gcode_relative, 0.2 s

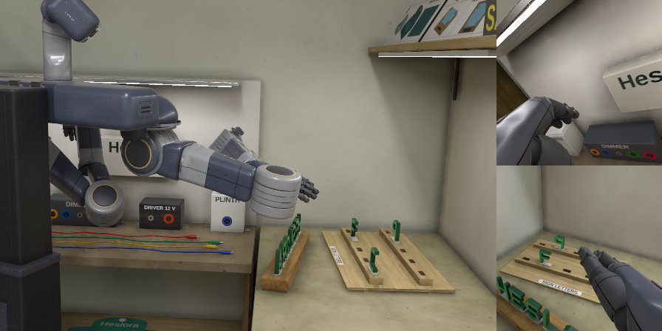R 449 -363 1088, 51 13 -85, 42 -90 12, 30, tips 56 104 74, 27 144 96, 4 154 102, -18 145 97, -40 123 85. L 387 228 1182, 34 20 -92, -53 -77 -36, 96, tips 15 12 123, 21 -106 124, 4 -106 125, -13 -107 122, -28 -104 102. Base. Camera -951 -915 1462, 89 41 -19, 42 -91 3

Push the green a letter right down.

T1 G91 G1 X1.7 Y20.3 Z20.2 A1.2 B0.6 C0.9 S29.3
